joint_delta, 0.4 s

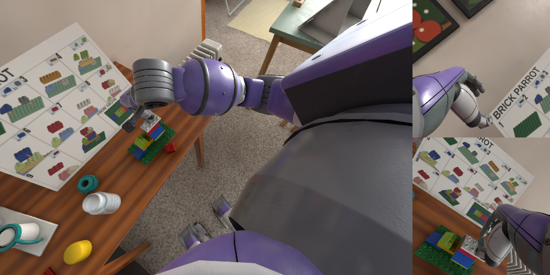R joints 54 32 -50 128 20 -91 47, 432 -53 125, 0 0 -100, 97 26 0, 0, tips 18 38 106, 19 56 108, 6 43 74, -10 40 66. L joints 52 64 -20 126 26 -62 42, 559 302 327, 55 12 -82, -83 8 -55, 50, tips 15 -14 124, 24 -79 125, 7 -79 125, -10 -40 66. Torso joints 455. Base. Head -40 66. Camera 122 -38 537, 31 -26 -91, -64 -77 0

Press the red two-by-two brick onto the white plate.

R513508521530512479500500t500500500i500500500m500500500r500500500 L486530489513572557446504t500502500i500498500m500498500r500500499 B500500500
